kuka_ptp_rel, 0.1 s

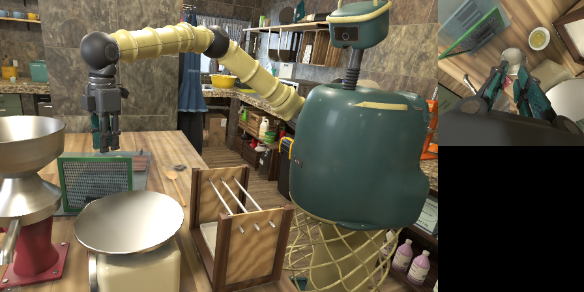R joints 126 3 54 65 -44 -81 10, 856 110 302, 1 0 -100, -59 81 0, 22. Torso joints 651. Base. Camera 744 831 557, -25 -91 -34, -97 24 8

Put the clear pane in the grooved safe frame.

PTP_REL {A1 0.27, A2 0.35, A3 -0.37, A4 0.10, A5 0.27, A6 -0.02, A7 1.04}
GRIP(27.9)
